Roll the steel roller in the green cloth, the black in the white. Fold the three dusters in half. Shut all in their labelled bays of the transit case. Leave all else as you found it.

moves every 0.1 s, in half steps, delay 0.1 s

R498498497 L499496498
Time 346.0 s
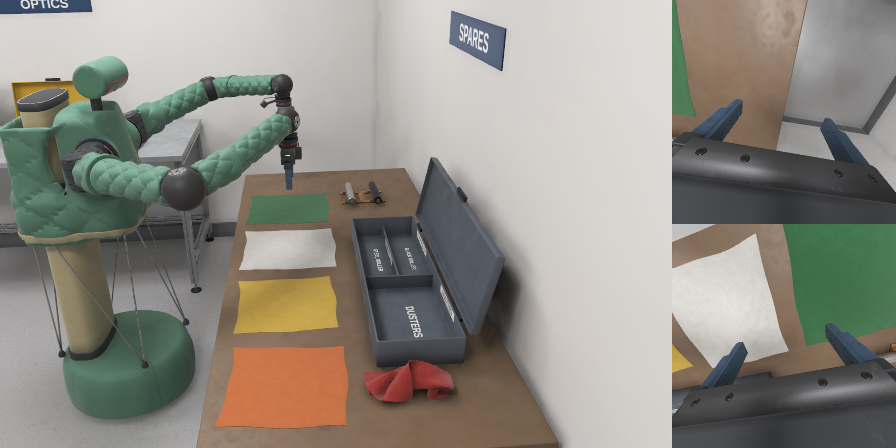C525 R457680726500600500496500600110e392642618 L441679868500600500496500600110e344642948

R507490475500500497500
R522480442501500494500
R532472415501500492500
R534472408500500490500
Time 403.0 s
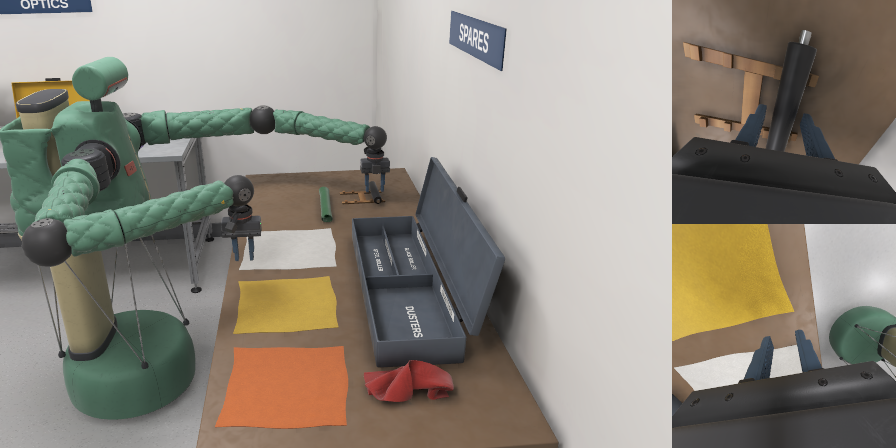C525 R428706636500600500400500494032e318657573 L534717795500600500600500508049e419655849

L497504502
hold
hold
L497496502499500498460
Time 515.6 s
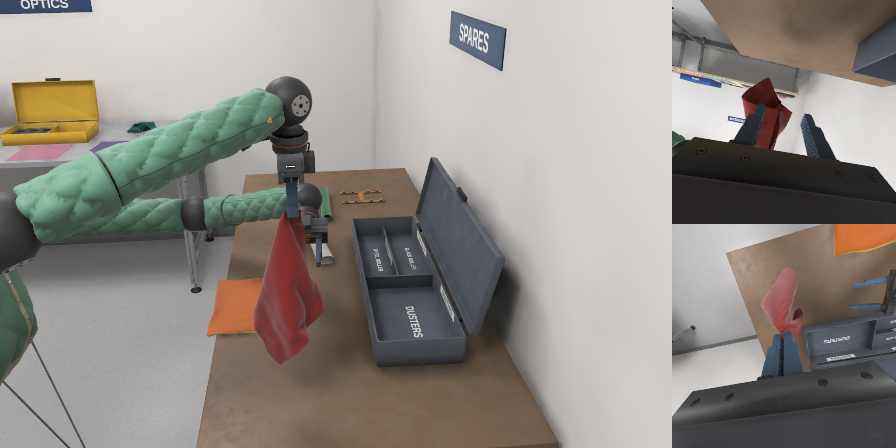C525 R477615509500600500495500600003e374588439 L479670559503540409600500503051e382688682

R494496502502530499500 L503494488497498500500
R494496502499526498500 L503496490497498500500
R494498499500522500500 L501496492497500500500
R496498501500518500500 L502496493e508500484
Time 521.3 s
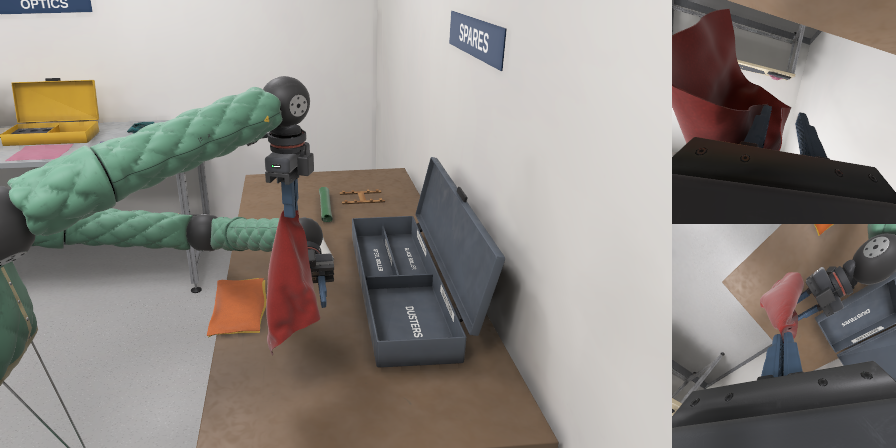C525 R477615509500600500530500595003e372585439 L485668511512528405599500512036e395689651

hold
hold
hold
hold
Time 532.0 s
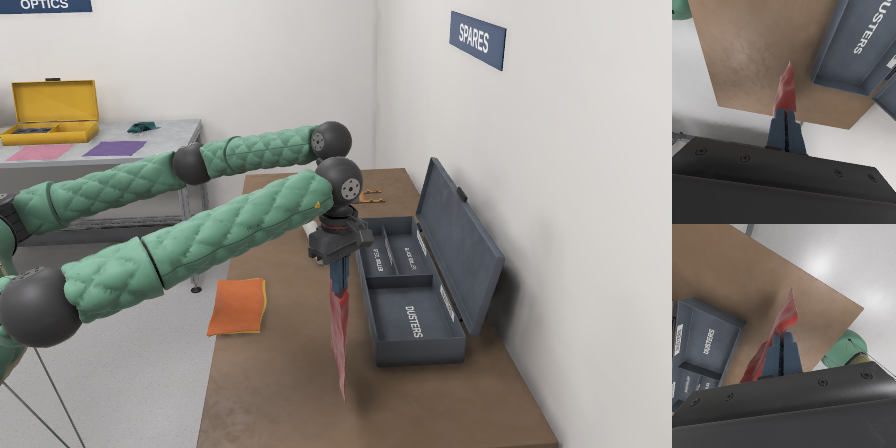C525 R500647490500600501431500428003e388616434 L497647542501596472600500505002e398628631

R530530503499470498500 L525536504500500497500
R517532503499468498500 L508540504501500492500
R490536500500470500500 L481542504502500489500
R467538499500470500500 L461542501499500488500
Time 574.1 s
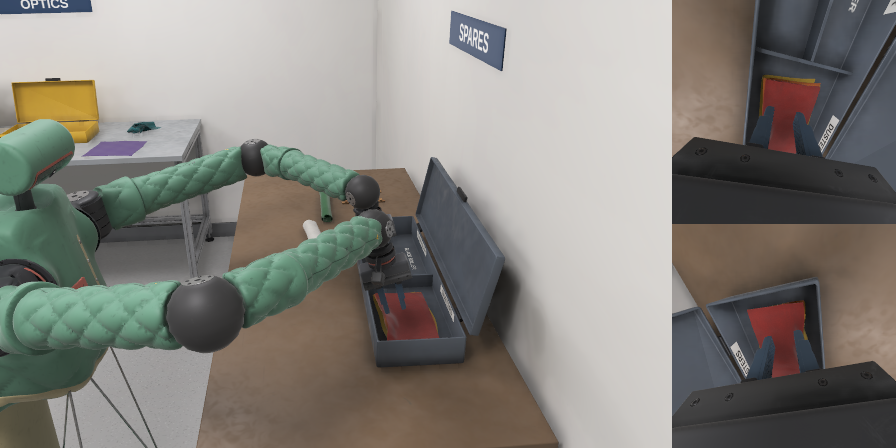C525 R532692544525597502403525493028e445624440 L528692599525597501597475506028e431644694

hold
hold
hold
R497496500
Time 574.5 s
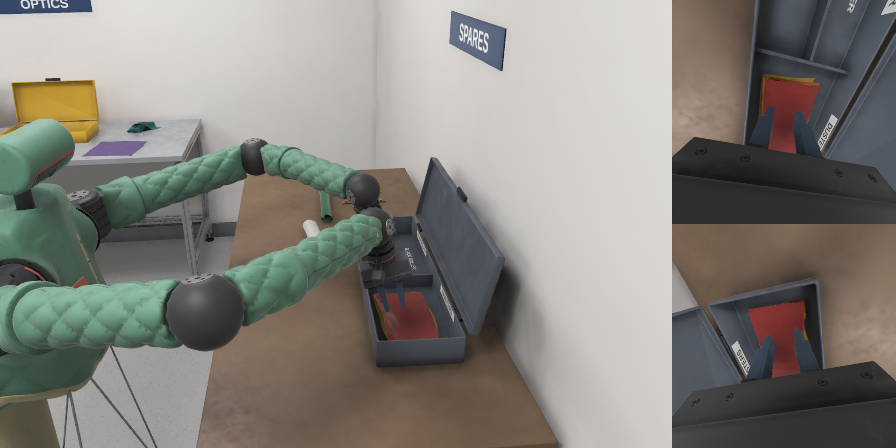C525 R532691544525597502403525493028e445623440 L528691599525597501597475506028e431644693

hold
L497496500
R497496500 L497496502
hold
L497496500
hold
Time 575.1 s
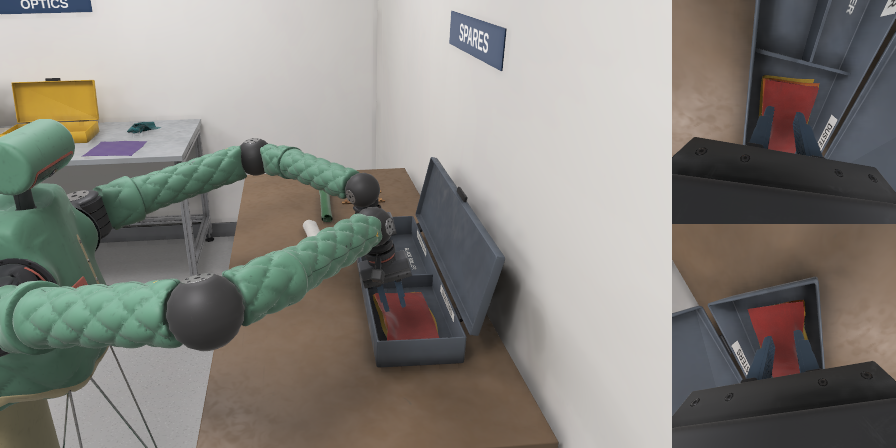C525 R532691545525597502403525493028e445623440 L528691600525597501597475506028e430644694

hold
R492496503501500502500 L493496508500500503500
R484494512500498503506 L485496521500500503506
R472492526499496506500 L475494541501500504500
R460490540499496506513e514500532 L465490560499500506513
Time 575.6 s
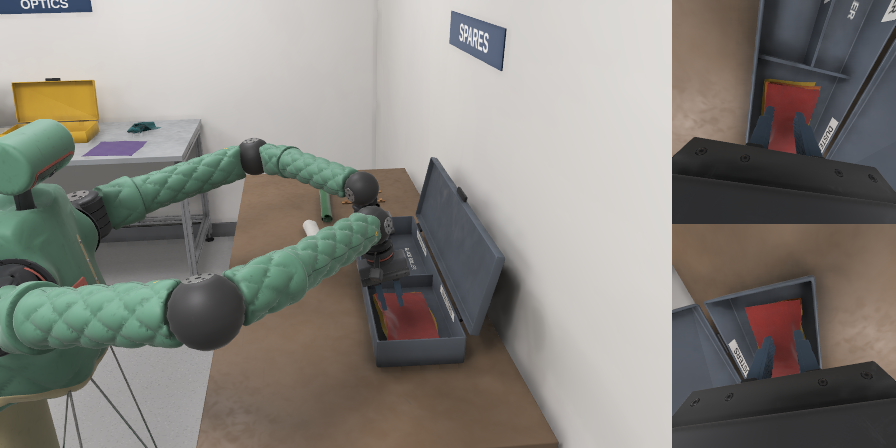C525 R530691546523597502403523492028e445623441 L526691602523597501597477506034e429644695

R450490549499496508500e514498537 L455488578499500508500e463506547
R441490555499494508507e517498540 L448488585499500508507e456506552
R440490557499494508500e517502540 L448488588500500510500e453506552
R441488555500494510506e516502543 L448490588500500510507e453510552
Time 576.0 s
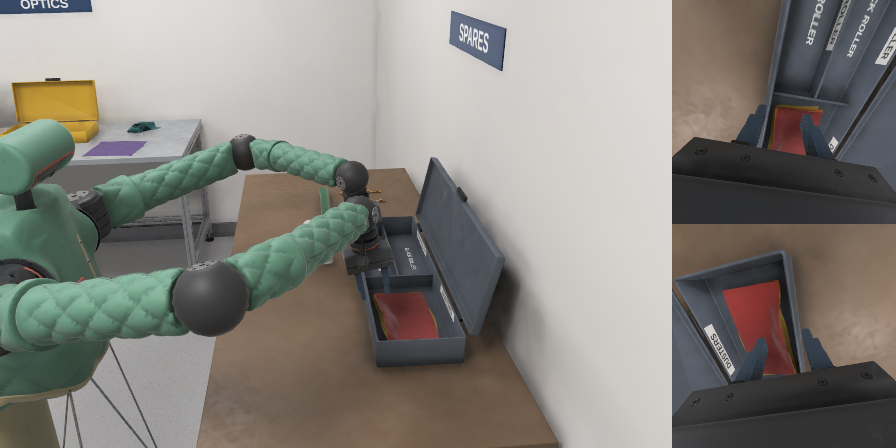C525 R519689557518598502402518488048e446621445 L517689618518598500598482506048e420644707

R441488555498494511500 L450488587500500510500e453508547
R440488557498492511507 L448486588500500510506
R440488554500494510500 L448488585500502510500
R439490555500494510507 L447488586500502510507
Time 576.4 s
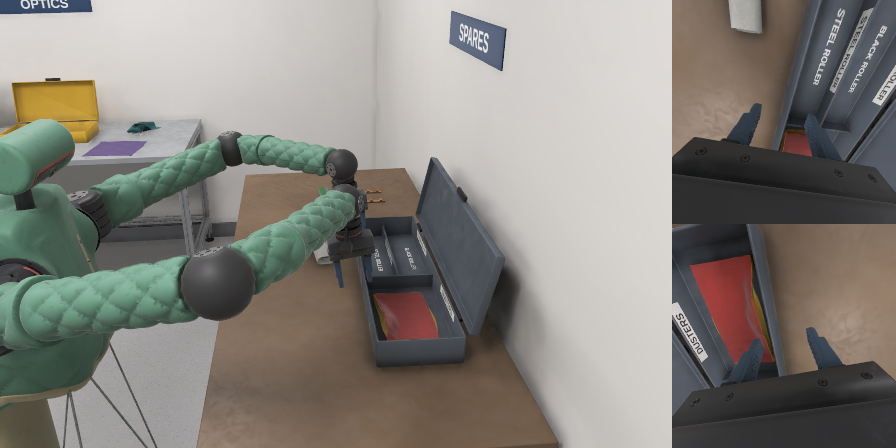C525 R507688569510599501402510484061e448618452 L507688637511599500599489506061e407645719

R440488554499494508500e516502548 L448488585500500510500e450508539
R443488554499494508505e515500551 L448488585501500512505e450504537
R447488549499494508500e513502548 L454488579500500510500e456506532
R454492542499494508500e514506542 L460490567499500508500e462508523
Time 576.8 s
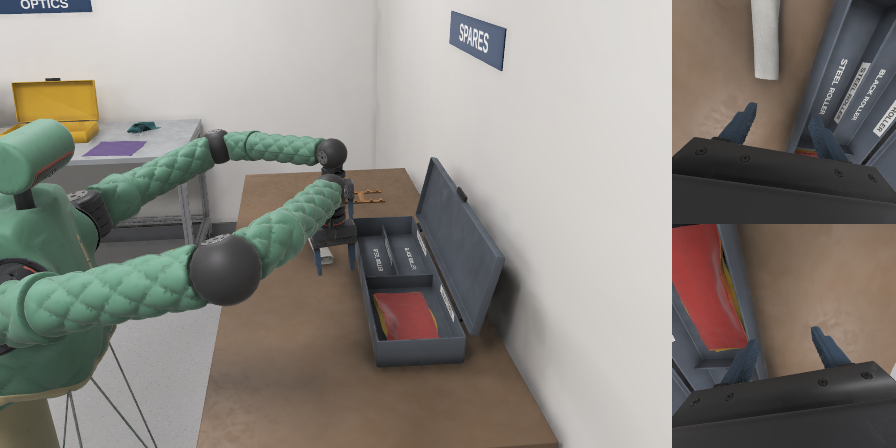C525 R495686581504600501402504480073e450617460 L496686656504600500600496505073e394646729

R467494529500496507500e510506535 L470492547500500507500
R480494517e509510523 L482494526
R489496505 L493496510
hold
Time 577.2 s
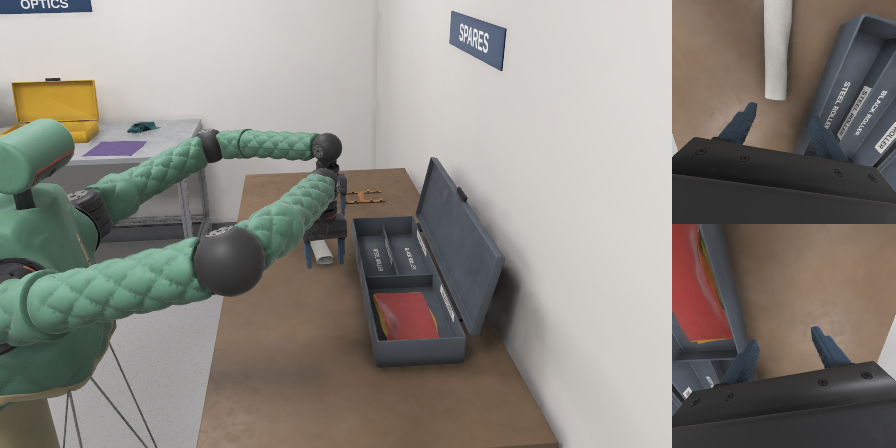C525 R489685587500600500403500477073e451616465 L491685665500600499600500505073e386647734

hold
L496496498
hold
B500503500
B500509500
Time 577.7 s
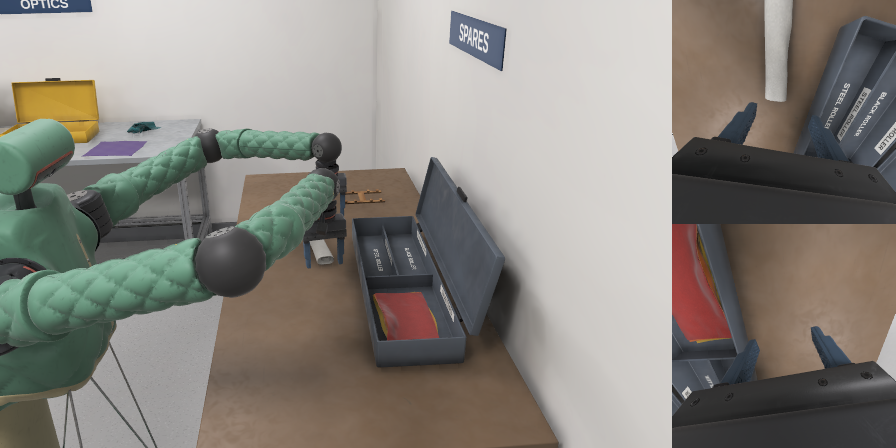C525 R489685587500600500403500477073e451616466 L491685665500600499600500505073e386647734

B500515500
B500521500
B500527500
B500533500
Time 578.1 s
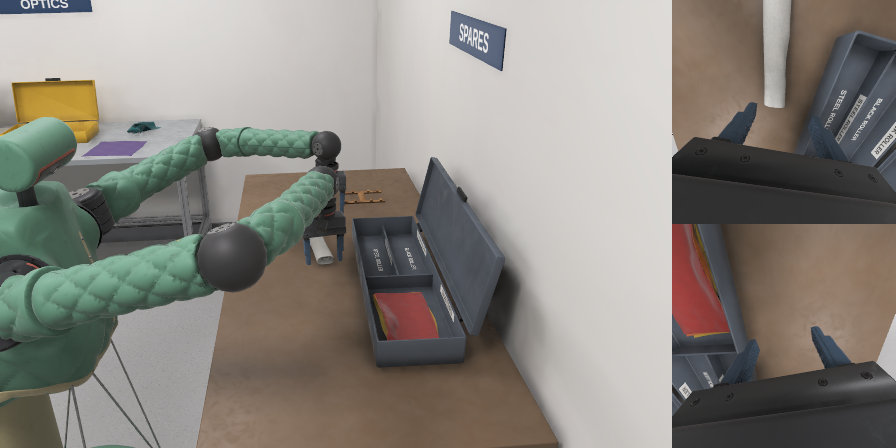C525 R489685593500600501403500477073e451616472 L490685671500600499600500506073e385647740

B500538500
B500544500
B500548501
B500550501
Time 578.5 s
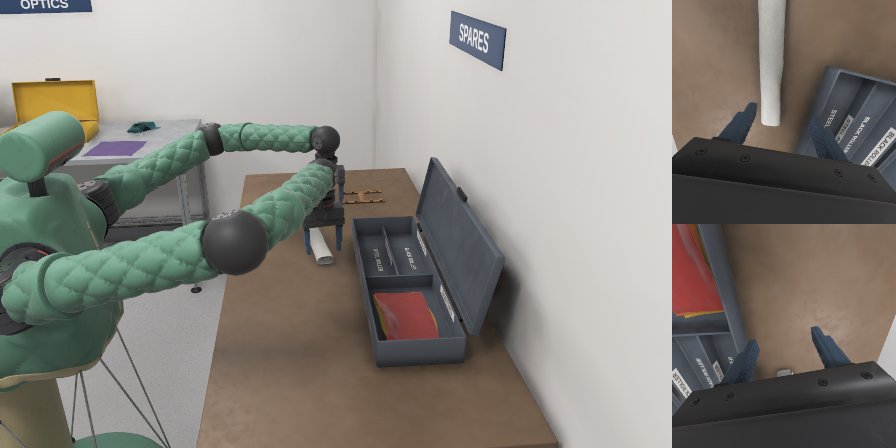C525 R488685608500600501403500477073e450616488 L490685686500600499600500505073e384647756

B500554501
B500556501
B500559501
B500558501
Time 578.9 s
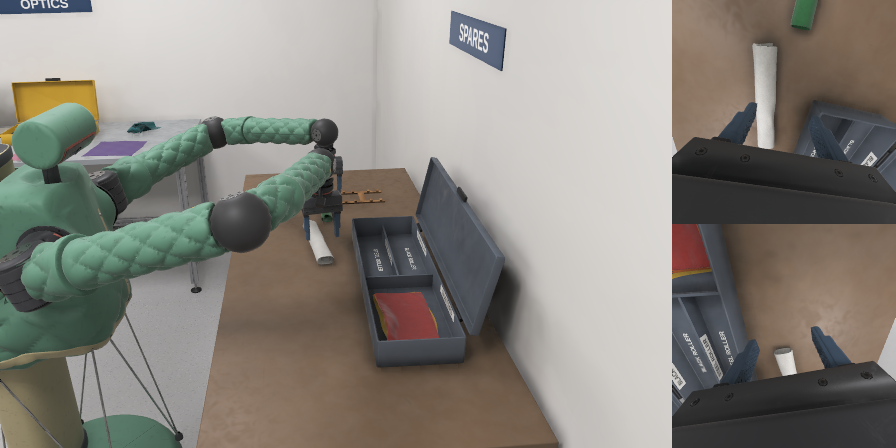C525 R487685630500600501403500477073e449616510 L488685709500600499600500506073e383647778

B500557501
B500557501
B500557500
B500553500
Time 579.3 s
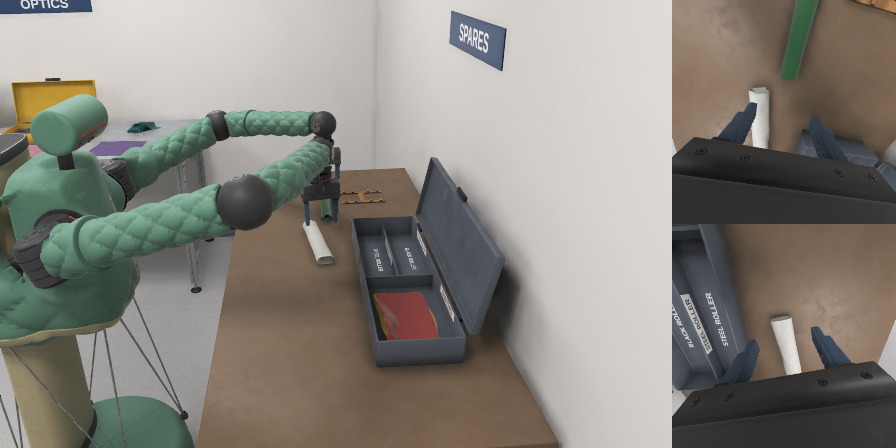C525 R486685655500600501403500477073e448616534 L487685733500600499600500506073e381647802

B500551501
B500547501
B500543501
B500538500
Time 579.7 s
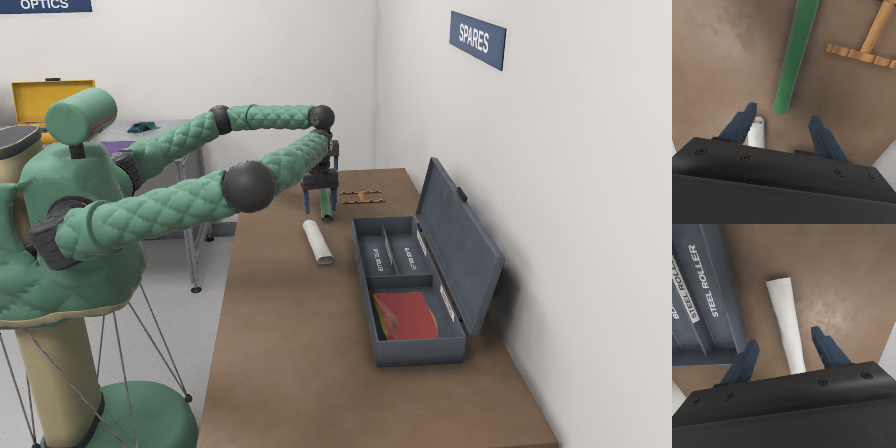C525 R484685677500600500403500477073e447616555 L485685755500600499600500506073e380647823

B500533500
B500527500
B500521501
B500514501
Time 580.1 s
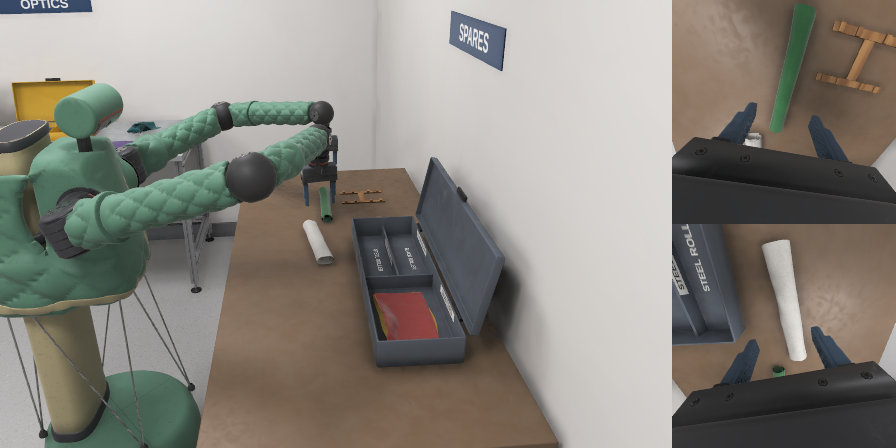C525 R483685691500600500403500476073e446616569 L484685769500600499600500506073e379647837

B500508500
hold
hold
L499496498
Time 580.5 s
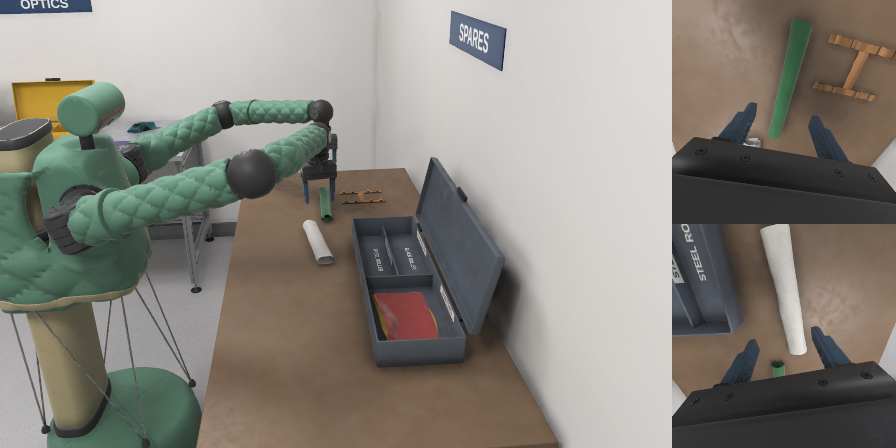C525 R483685695500600500403500476073e446616573 L484685773500600499600500506073e379647841

hold
hold
hold
hold
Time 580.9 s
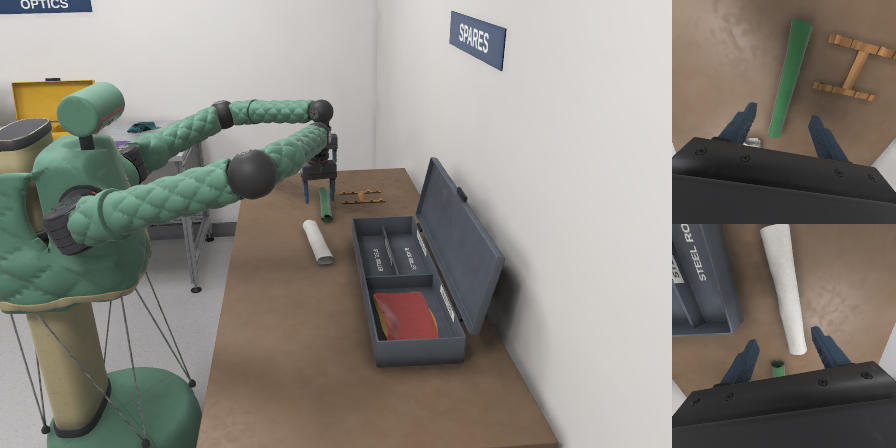C525 R483685695500600500403500476073e446616574 L484685773500600499600500506073e378647841

hold
R496506495 L498506497
R495520496 L498520497
R492540493 L500540497
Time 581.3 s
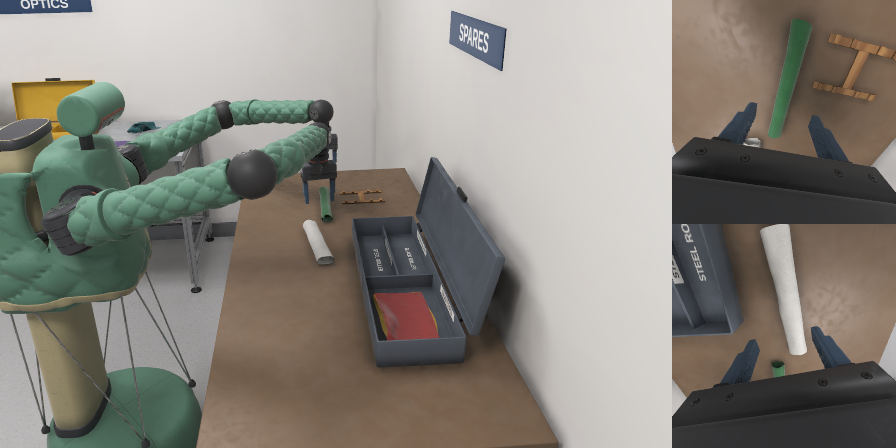C525 R483685695500600501403500476073e446617573 L484686773500600499600500506073e379647841

R490554490500502500500e512534503 L501554494
R491566487e512536503 L502564493
R489568488e512538503 L501566492500502500500
R488568491e514544505 L500568493
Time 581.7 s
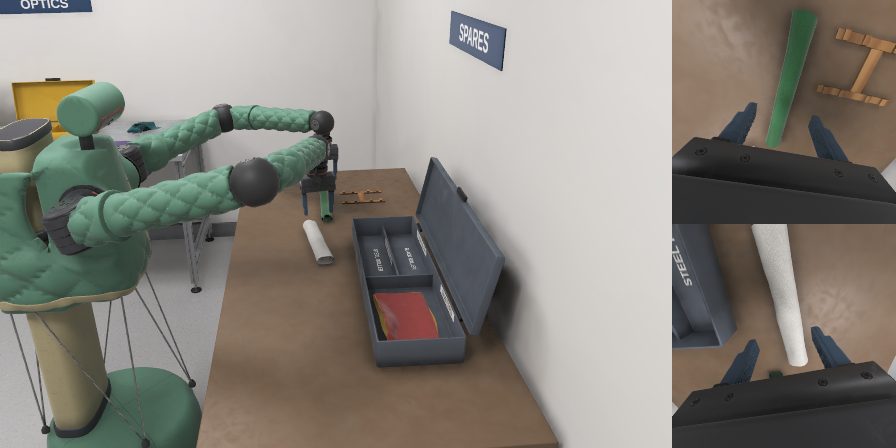C525 R482697693500600500403500477073e448621572 L485697772500600499600500506073e379651842

R491568492500502500500e514544505 L501568494
R494566492e514544509 L499566496
R496556495e513540511 L500556497
R495548496e511536512 L499546498
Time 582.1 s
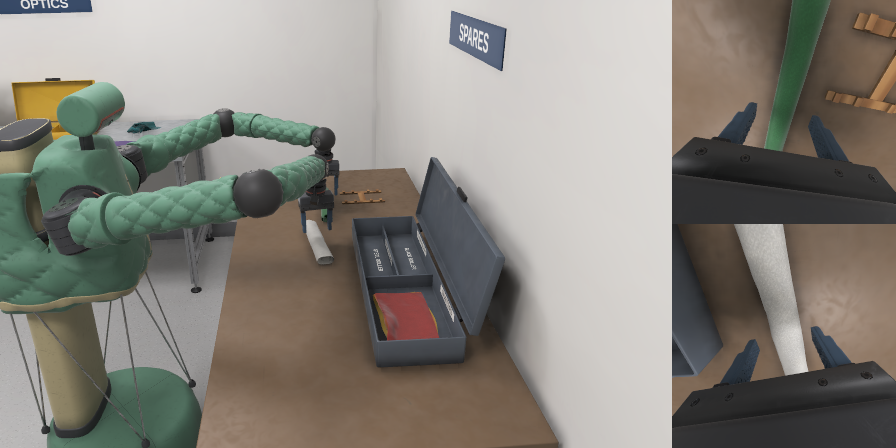C525 R480711692500600500402500478073e449628572 L485712772500600499600500505073e380656842

R496536498e509530513 L496536498
R497524500 L496522498
R499514498 L499512498
R499504498
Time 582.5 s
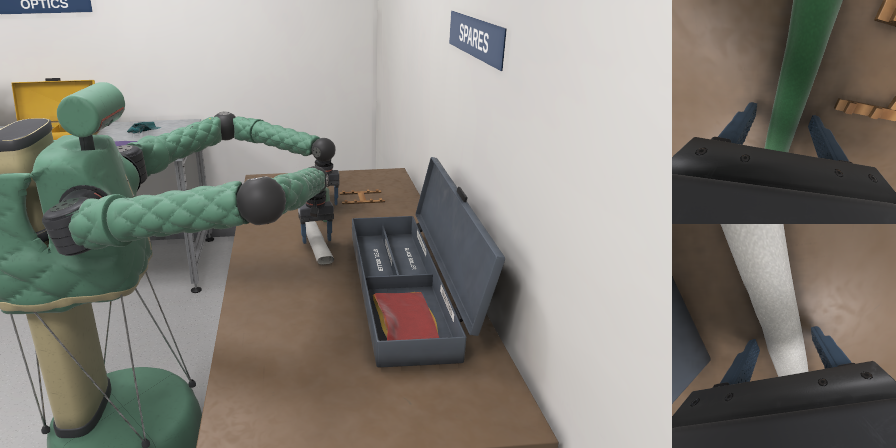C525 R480720692500600500402500478073e451633572 L485721771500600499600500505073e380659842

L499498498
R499496498500500500485 L498496497500500500485
hold
L499496498
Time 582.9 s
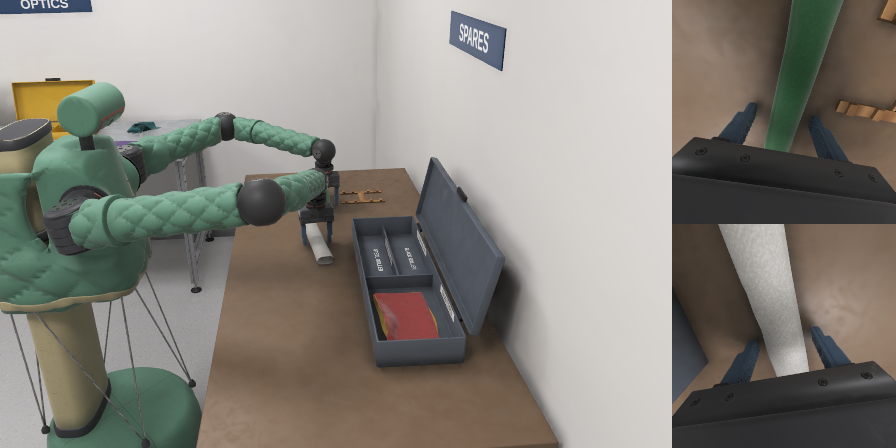C525 R480721692500600500402500478073e451633572 L485721771500600499600500505073e380659842

hold
R499498498502500499488 L499496498502500499488
hold
hold
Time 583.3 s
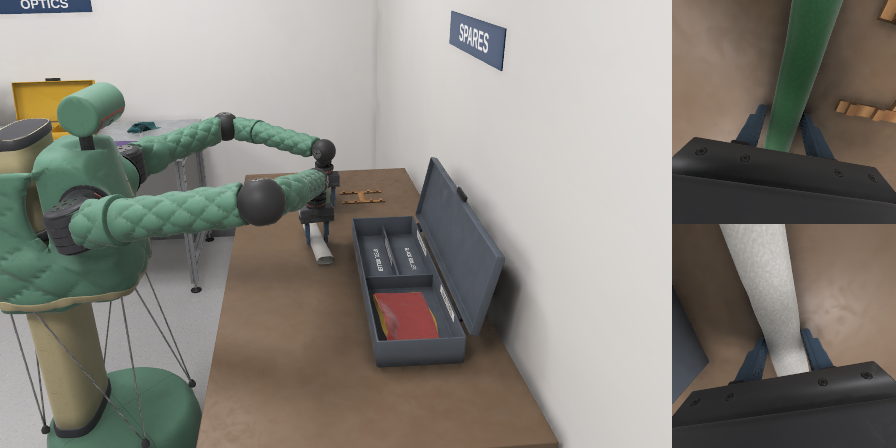C525 R480721692500600500402500478046e451633572 L485721772500600500600500505046e380659841

hold
R497496500500500500490 L497496500500500500490
hold
hold
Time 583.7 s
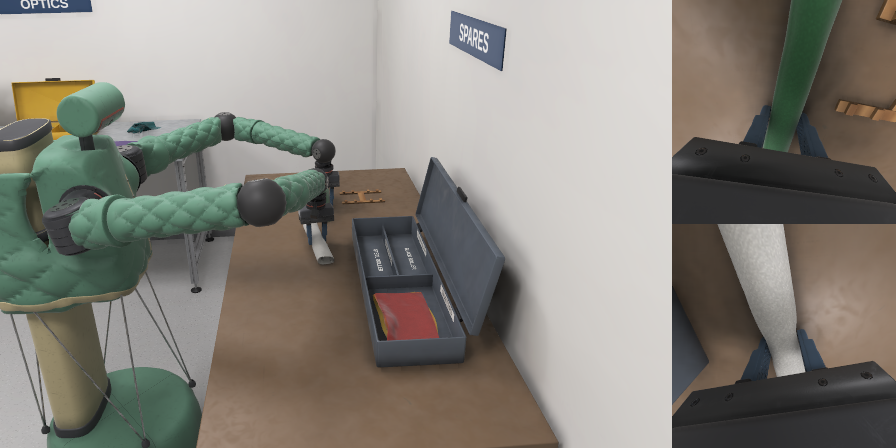C525 R480721692500600501402500478036e451633572 L485721772500600500600500505036e380659842

R498498497
hold
hold
R499496498
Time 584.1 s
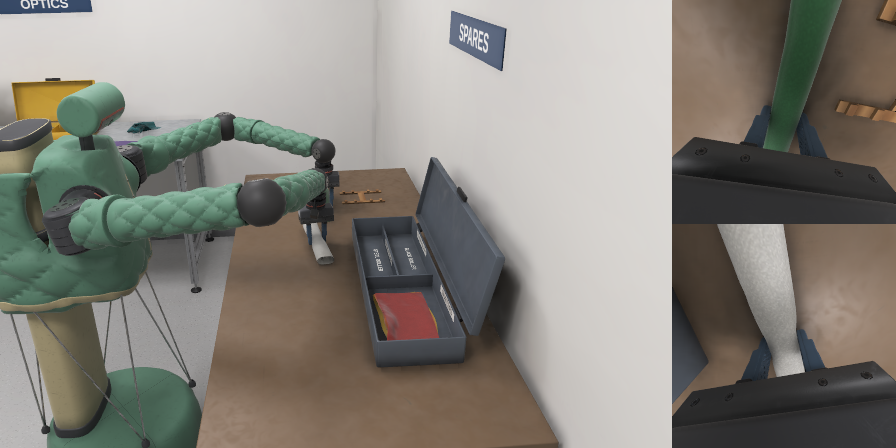C525 R480721692500600501402500478036e451633572 L485721772500600500600500505036e380659842

hold
hold
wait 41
R499498498500500500490 L498496497500500500490
R499498498500500500490 L498496497500500500490
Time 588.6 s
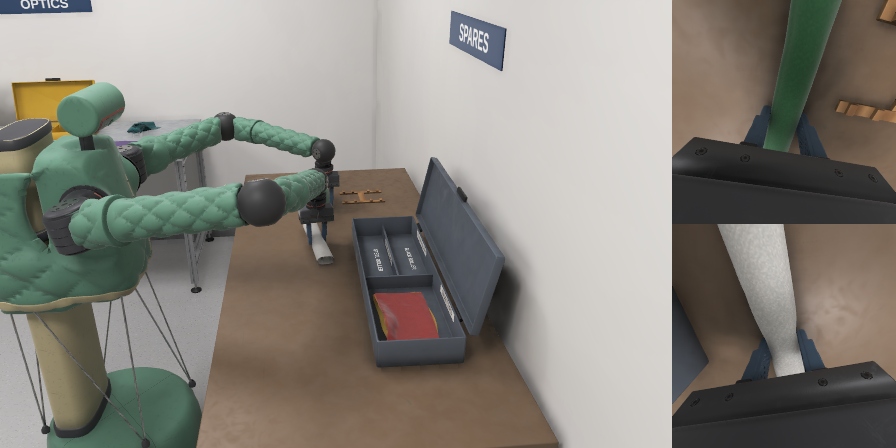C525 R480721692500600501402500478036e451633572 L485721772500600500600500505036e380659842

R499498498500500500490 L499496498500500500490
R499498498500500500490 L499496498500500500490
R498498497500500500490 L499496498500500500490
R496498498500500500490
hold
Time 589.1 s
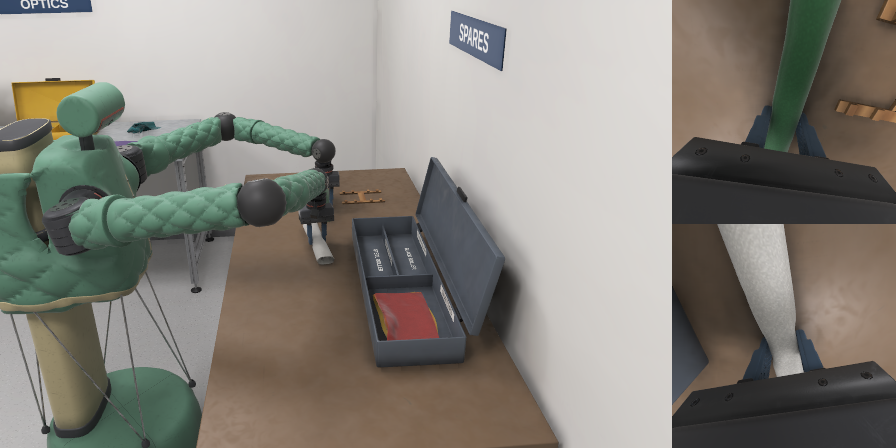C525 R480721691500600500402500478034e451634572 L485721772500600500600500505034e380659842

R499496498
hold
R499498498
hold
hold
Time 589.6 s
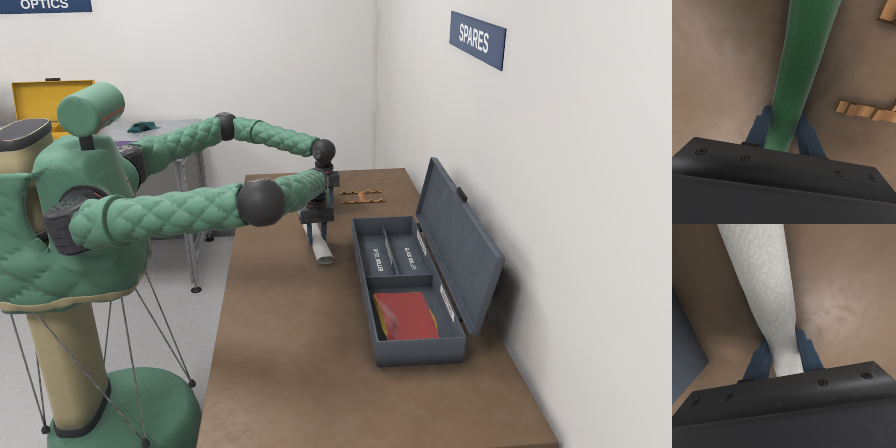C525 R480721692500600500402500478034e451634572 L485721772500600500600500505034e380659842

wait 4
R499500498
hold
hold
hold
R499498498
R499494498
R499488498
R499476498500500497500
R498462497
R498448497500502497500e496478501
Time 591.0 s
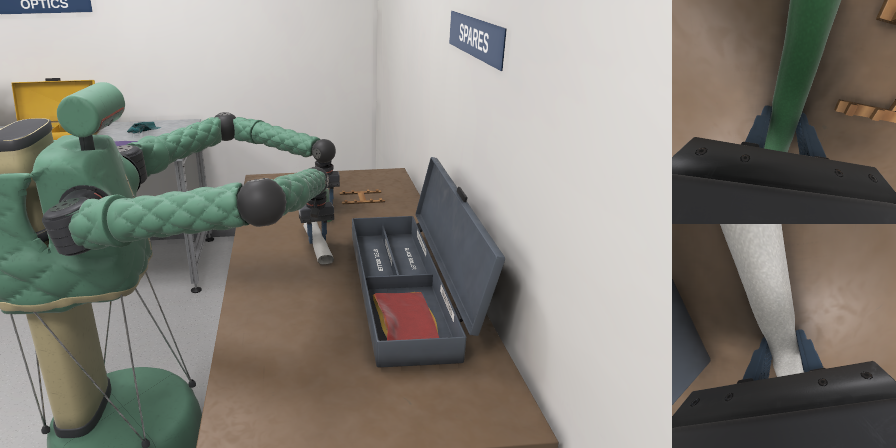C525 R480720692500600500402501478034e450633572 L485721772500600500600500505034e380659842

R498438497500502497500e495474504
R500428497500502497500e494472502
R502426496502502496500e493474500
R507426492502502496500e492474499
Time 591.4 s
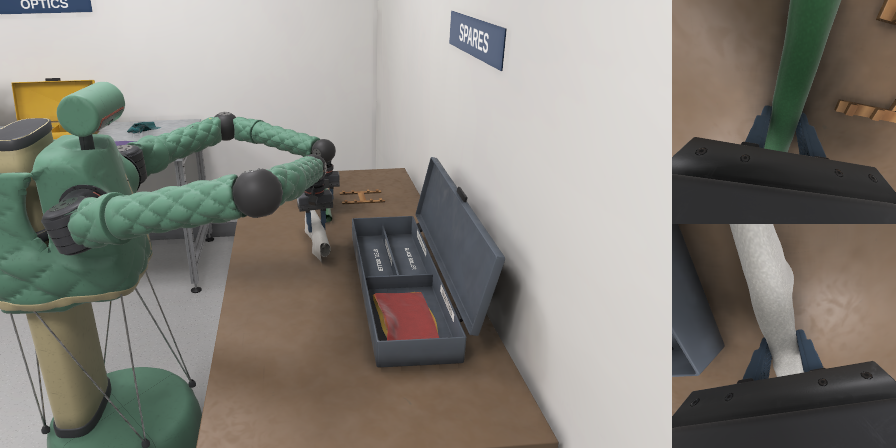C525 R480708691503600501402503479034e449626571 L485721772500600500600500505034e380659842

R513428488501502494500e492476499
R530440480501504494500e494484495
R547454473501504494500e496494491
R555474467501504494500e500504493
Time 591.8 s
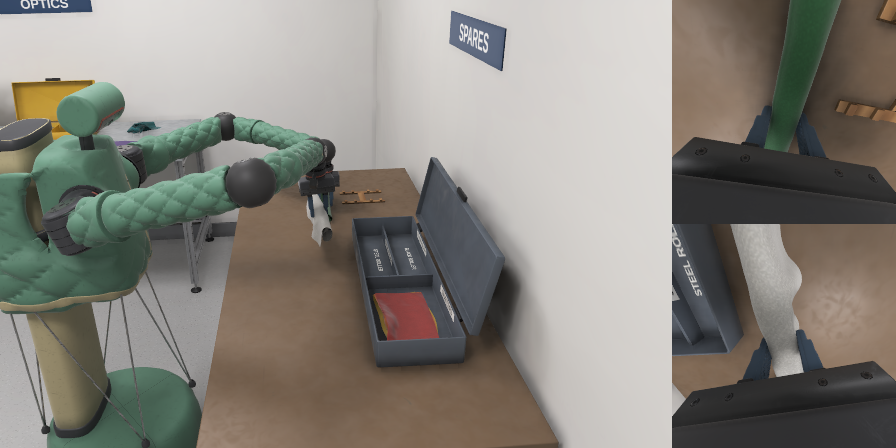C525 R484694689506600501402507481034e446619568 L485721772500600500600500505034e380659842

R561484465501504492500e501508494
R563490464501504492500
R563492464500504493500
R563494464500504493500
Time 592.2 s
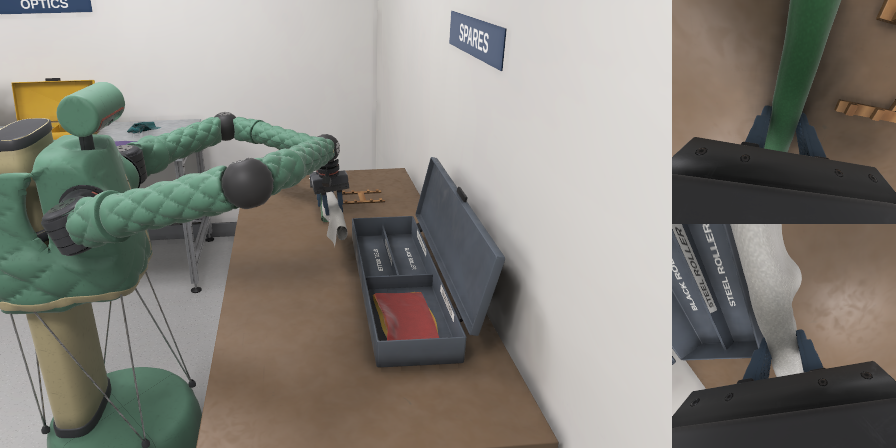C525 R497691683511599502402511484034e444619564 L485721772500600500600500505034e380659842

R563494464501504492500e506514501
R563492464502506493500e506514501
R564492465502504493500e506516505
R565494467501504494500e509520508
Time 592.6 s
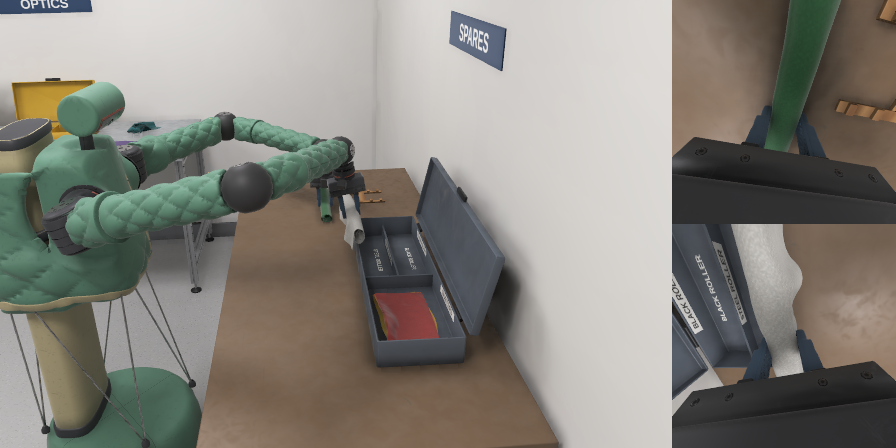C525 R511690675516599502402516488034e444620562 L485721772500600500600500505034e380659842

R565496467501504494500e510522510
R566496469501504494500e512520516
R566498471501504494500e513522521
R565500474e516528525
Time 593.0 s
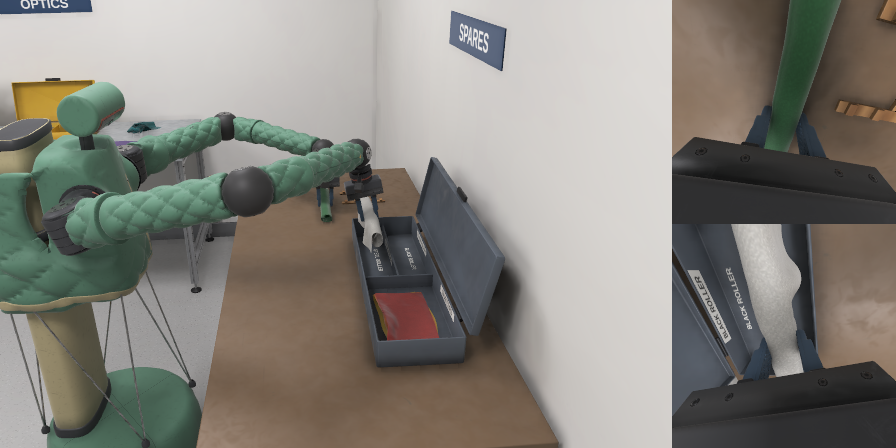C525 R525690669519598502402519491034e445622561 L485721772500600500600500505034e380659842

R565504477500502497500e518528531
R563506478
R557504483
R551504485499502498500
